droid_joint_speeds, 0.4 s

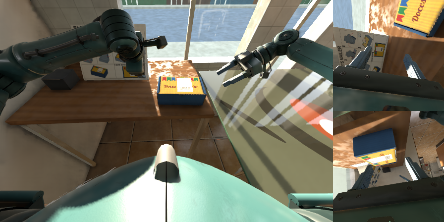R joints 89 56 -84 73 135 -79 105, 536 -246 146, 1 76 -65, -100 1 -1, 80. L joints 93 33 -77 114 51 -92 -15, 534 94 207, 74 -1 -68, -68 1 -74, 80. Torso joints 269. Base. Head 0 49. Camera 107 0 414, 66 0 -75, 0 -100 0

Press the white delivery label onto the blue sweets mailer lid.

done
